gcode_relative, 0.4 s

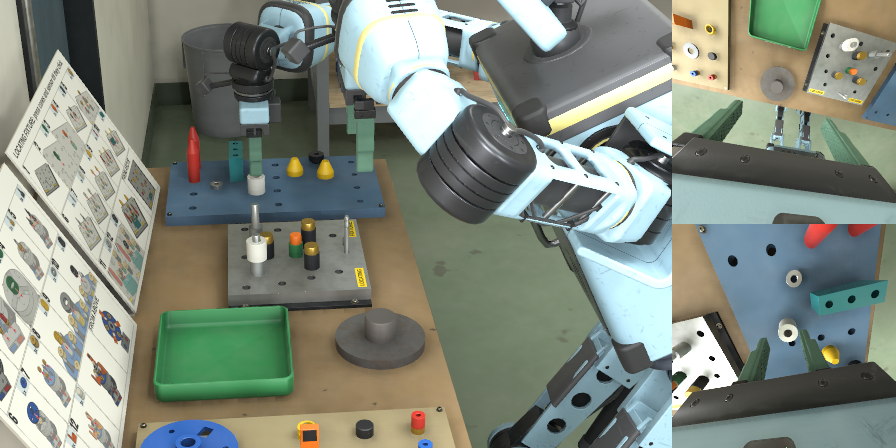R 532 -277 60, 1 -1 -100, 0 -100 1, 43. L 400 162 281, 0 0 -100, 0 -100 0, 110. Base. Camera 541 1476 855, -7 -88 -46, -100 9 0

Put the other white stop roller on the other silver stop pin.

T1 G91 G1 X0.5 Y-5.3 Z-5.0 A0.2 B-0.1 C0.1 S42.6
